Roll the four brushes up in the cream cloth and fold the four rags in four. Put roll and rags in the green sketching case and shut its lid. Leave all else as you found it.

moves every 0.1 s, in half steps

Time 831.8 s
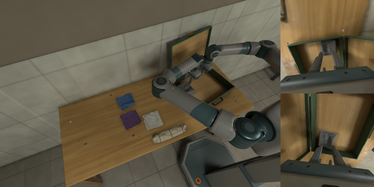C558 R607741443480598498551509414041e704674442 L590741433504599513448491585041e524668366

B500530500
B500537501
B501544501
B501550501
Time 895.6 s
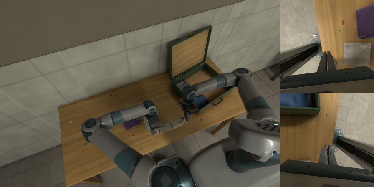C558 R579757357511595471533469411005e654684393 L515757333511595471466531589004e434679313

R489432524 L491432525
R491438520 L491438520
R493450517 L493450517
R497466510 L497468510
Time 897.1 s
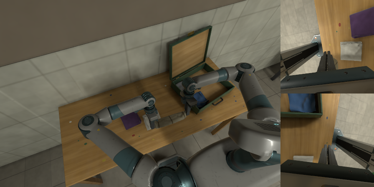C558 R577745361511595471533469411005e653676396 L514745338511595471466531589004e434672314

B500497500
B500497500
B501497500
B501496500
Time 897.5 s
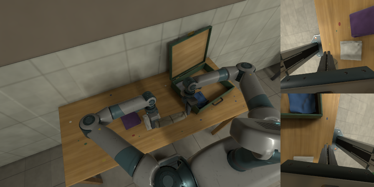C558 R579745362511595471533469411005e654676396 L515745338511595471466531589004e435672315

B500496500
B500496500
B501496500
B501495500
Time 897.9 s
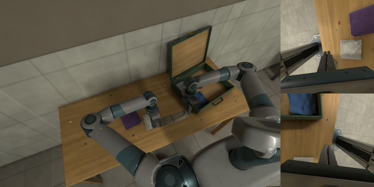C558 R580745363511595471533469411005e656676397 L517745339511595471466531589004e437672316

B501495500
B501495500
B501495500
B501495500
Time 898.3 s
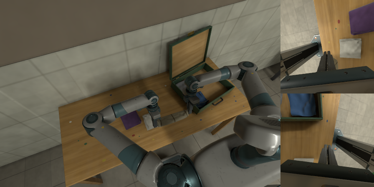C558 R582745364511595471533469411005e658676398 L519745341511595471466531589004e439672317

B501495500
B500494500
B500494500
B501495500
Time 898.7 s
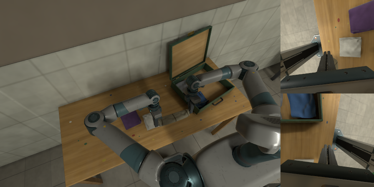C558 R584745365511595471533469411005e660676399 L521745342511595471466531589004e441672318

B501495499
B501495499
B501495500
B501495500
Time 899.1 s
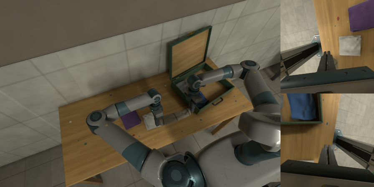C558 R586745366511595471533469411005e662676400 L523745343511595471467531589004e443672320

B501495500
B501496500
B500496500
B500496500
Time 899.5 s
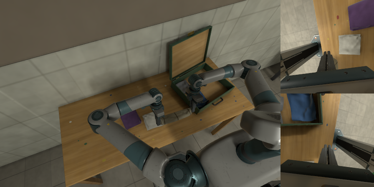C558 R588745367511595471533469411005e664676401 L525745344511595471467531589004e445672321

B501496500
B501497500
B500497500
B500497500
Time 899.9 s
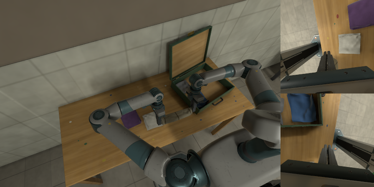C558 R589745368511595471533469411005e665676402 L526745345511595471467531589004e446672321

hold
B501499500
B500499500
hold
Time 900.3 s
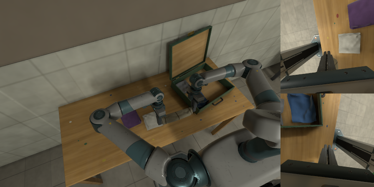C558 R590745368511595471533469411005e666676402 L527745345511595471467531589004e447672322

hold
B501499500
hold
hold
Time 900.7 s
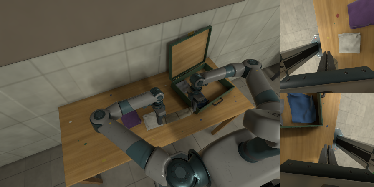C558 R590745369511595471533469411005e666676403 L527745345511595471467531589004e447672322

B500499500
B500498500
B500498500
B500498500
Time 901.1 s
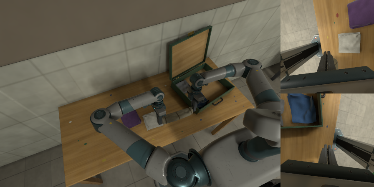C558 R591745369511595471533469411005e667676403 L527745345511595471467531589004e447672322

B500497500
B501496500
B501496500
B501496500
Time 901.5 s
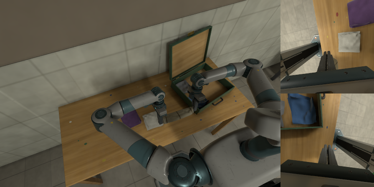C558 R592745370511595471533469411005e668676404 L529745346511595471467531589004e449672323

B500496500
B500496500
B501496500
B501495500
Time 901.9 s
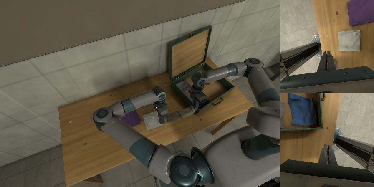C558 R594745370511595471533469411005e670676404 L530745347511595471467531589004e450672324

B501495500
B501495500
B501495500
B501494500
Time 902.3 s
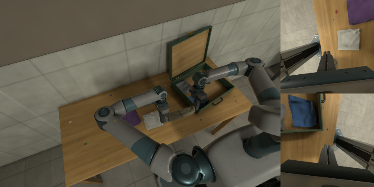C558 R596745372511595471533469411005e672676406 L532745348511595471467531589004e452672325

B501494500
B501495500
B500495499
B500495499
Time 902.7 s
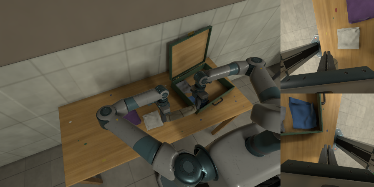C558 R598745373511595471533469411005e674676407 L534745349511595471467531589004e454672326

B501495500
B501495500
B501495500
B501495500
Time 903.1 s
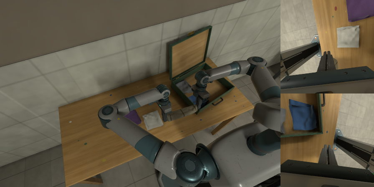C558 R600745374511595471533469411005e676676408 L536745350511595471467531589004e456672327

B501496500
B500496500
B500496500
B501497500
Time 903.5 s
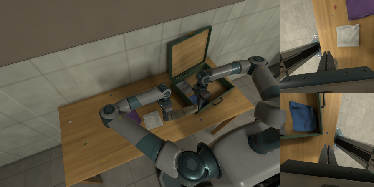C558 R601745375511595471533469411005e678676408 L538745351511595471467531589004e458672328

B501497500
B500497500
hold
B501498500
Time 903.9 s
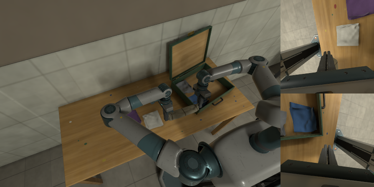C558 R602745375511595471533469411005e678676409 L539745352511595471467531589004e459672328

hold
hold
hold
hold
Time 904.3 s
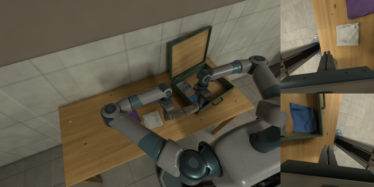C558 R603745376511595471533469411005e679676409 L539745352511595471467531589004e459672329

B500499500
hold
B500499500
B500498500
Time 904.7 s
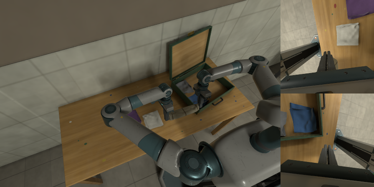C558 R603745376511595471533469411005e679676409 L540745352511595471467531589004e460672329

hold
B500498500
B501497500
B501496500
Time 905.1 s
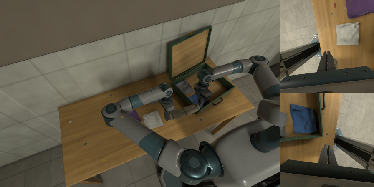C558 R604745376511595471533469411005e680676410 L540745353511595471467531589004e461672330

B500496500
B500496500
B501496500
B501496500
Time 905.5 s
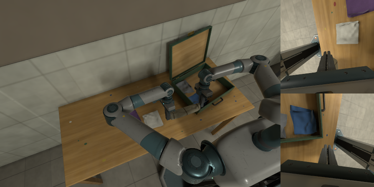C558 R606745377511595471533469411005e682676411 L542745353511595471467531589004e462672330

B501496500
B501495500
B501495500
B501495500
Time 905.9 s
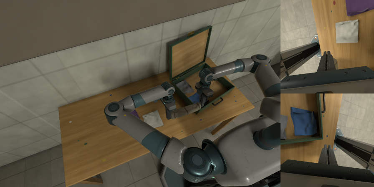C558 R607745378511595471533469411005e683676412 L544745355511595471467531589004e464672331

B501495500
B500495500
B500495500
B501494500
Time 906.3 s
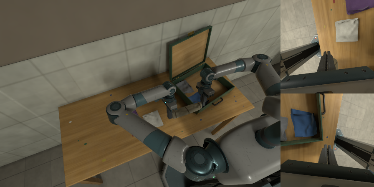C558 R609745379511595471533469411005e685676413 L546745356511595471467531589004e466672332

B501494500
B501495499
B501495499
B501495500
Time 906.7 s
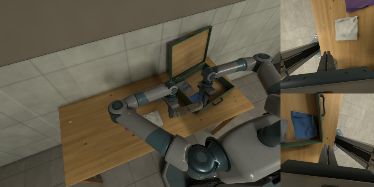C558 R612745380511595471532469411005e688676414 L548745357511595471467531589004e468672334

B501495501
B501495500
B501496500
B500496500
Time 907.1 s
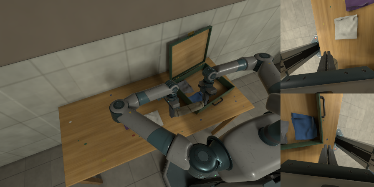C558 R613745381511595471533469411005e689676415 L550745358511595471467531589004e470672335

B500496500
B501496500
B501497500
B500497500
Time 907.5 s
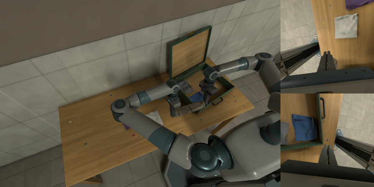C558 R615745382511595471533469411005e691676416 L551745359511595471467531589004e471672336

B500497500
hold
B500499500
B500499500
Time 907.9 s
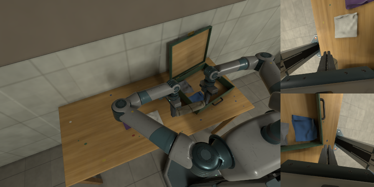C558 R616745382511595471533469411005e692676416 L552745359511595471467531589004e472672336

B500499500
hold
hold
B501499500
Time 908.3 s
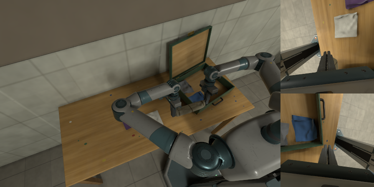C558 R616745383511595471532469411005e692676416 L552745359511595471467531589004e472672336

hold
B500499500
B500498500
B500498500
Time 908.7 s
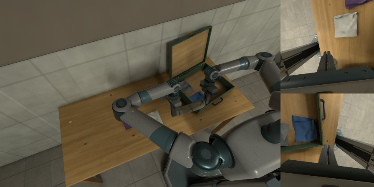C558 R616745383511595471532469411005e692676417 L553745360511595471467531589004e473672336

B500497500
B500497499
B501497500
B501497500
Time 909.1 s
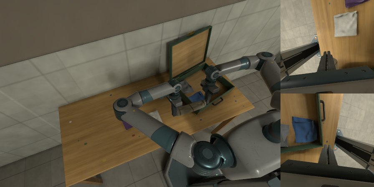C558 R618745384511595471532469411005e693676417 L554745360511595471467531589004e474672337

B501496500
B501496500
B501495500
B500495500
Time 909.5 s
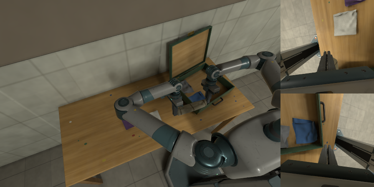C558 R619745385511595471532469411005e695676418 L556745361511595471467531589004e475672338

B500495500
B501495500
B501495500
B501495500
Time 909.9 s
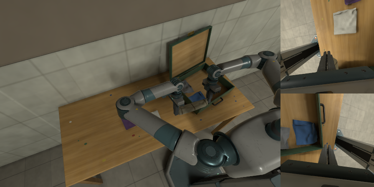C558 R621745386511595471532469411005e697676419 L558745362511595471467531589004e477672339

B501495500
B501495500
B501495500
B501494500
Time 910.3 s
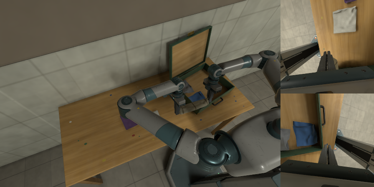C558 R623745387511595471532469411005e699676420 L560745363511595471467531589004e479672340

B501494500
B501495500
B501495499
B500495499
